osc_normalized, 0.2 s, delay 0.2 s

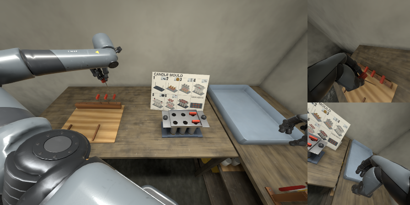R 510 -325 296, -1 -1 -100, 99 13 -1, 34, tips 17 22 123, 26 72 125, 6 72 124, -13 40 66. L 464 545 322, 0 1 -100, 1 -100 -1, 8, tips 17 -33 124, 24 -58 125, 6 -56 125, -13 -42 57. Base. Head 27 45. Camera 122 37 647, 63 32 -70, 46 -89 0

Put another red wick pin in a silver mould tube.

[0.000, 0.000, 0.000, 0.000, 0.000, 0.000, 0.29, 0.000, 0.000, 0.000, 0.000, 0.000, 0.000, 0.000, 0.000, 0.000, 0.000, 0.000, 0.000, 0.066, -0.289, -0.019, 0.010, 0.001, -0.203, 1.00, 0.000, 0.000, 0.000, 0.000, 0.000, 0.000, 0.000, 0.000, 0.000, 0.000, 0.000, 0.000, 0.000, 0.000, 0.000, 0.000, 0.000]
